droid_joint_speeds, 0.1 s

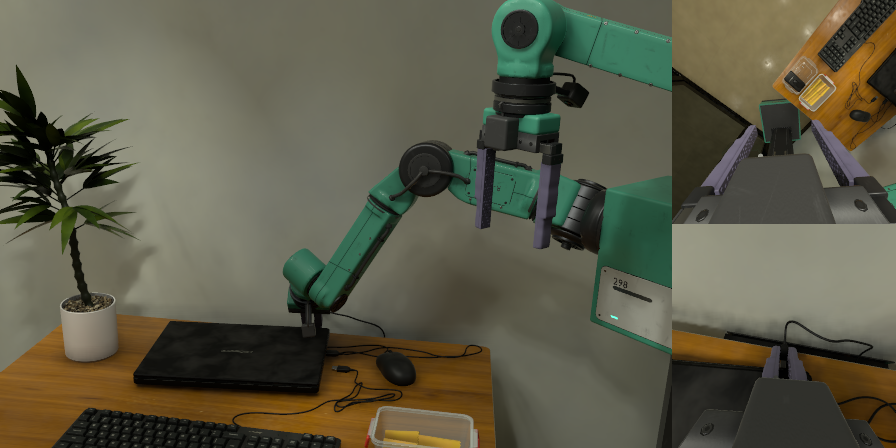R joints -60 129 -17 79 107 -48 137, 263 -670 15, -40 -49 -77, -77 63 0, 11. L joints 147 -4 -102 62 148 -104 67, 385 -67 410, 0 0 -100, 0 -100 0, 80. Torso joints 672. Camera 1041 497 669, -55 -78 -29, -82 58 1

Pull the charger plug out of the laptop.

[0.00, 0.00, 0.00, 0.00, 0.00, 0.00, 0.00, 1.00, 0.00, 0.00, 0.00, 0.00, 0.00, 0.00, 0.00, 0.00, 0.000]
